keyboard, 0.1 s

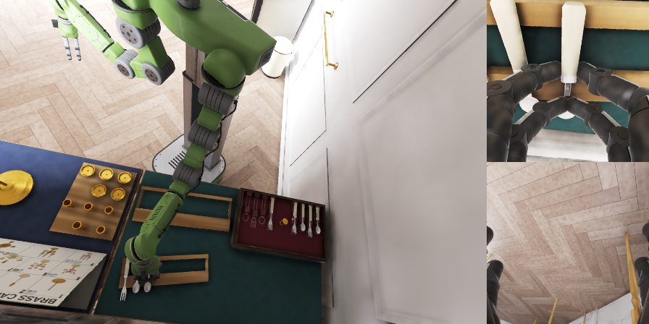R -637 911 982, -28 95 13, 33 23 -92, 126, tips 18 -74 147, 18 74 147, -18 74 147, -18 -74 147. L -142 1069 -17, 2 95 -32, 100 0 7, 8, tips 18 13 146, 18 -12 146, -18 -5 145, -18 6 145. Base. Camera 1100, 20 88 43, 97 -22 0

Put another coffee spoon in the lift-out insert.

L> d11 r4 w3 x8 thumb 0 3 1 index 0 -4 2 middle 0 -5 2 ring 0 4 2
